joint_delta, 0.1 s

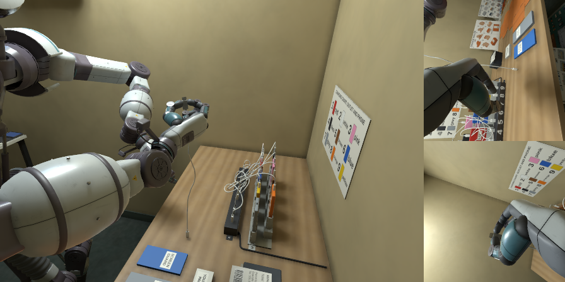R joints 82 69 -86 120 55 25 122, 601 -107 510, -14 94 30, 99 15 -1, 2, tips 24 42 133, 27 74 136, 9 55 80. L joints 85 50 -110 132 -6 -48 38, 538 33 155, 65 4 -76, -26 95 -17, 10, tips 21 -37 153, 23 -80 154, 9 -55 92. Torso joints 542. Base. Camera 613 -796 718, 9 90 -44, 100 -9 2

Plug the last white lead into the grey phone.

R499499500500500500499498t500503499i501497499m500500500 L482433504467495479503501t500500500i500500500m500500500 B500500500
